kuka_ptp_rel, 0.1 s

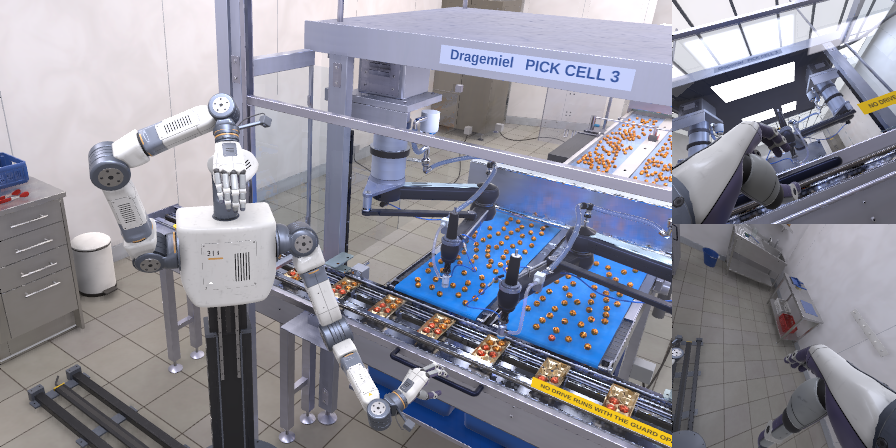R joints 158 15 -84 83 -60 106 -105, 312 12 679, 0 0 -100, 100 0 0, 96, tips 15 -12 123, 21 106 124, 4 106 125, -13 107 122, -28 104 102. L joints 10 18 2 67 -87 -103 108, 401 597 63, -21 92 -34, 25 -28 -93, 45, tips 15 -17 125, 24 -77 125, 6 -77 125, -10 -40 66, -22 -39 60. Torso joints 824. Base. Camera 1685 -116 1242, -87 25 -42, 25 97 4

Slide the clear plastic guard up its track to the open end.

R: PTP_REL {A1 -0.02, A2 -0.02, A3 -0.01, A4 0.10, A5 0.00, A6 -0.06, A7 0.09}
L: PTP_REL {A1 -0.74, A2 -0.87, A3 0.79, A4 -0.13, A5 -1.73, A6 0.21, A7 -0.50}
L: GRIP(45.3)
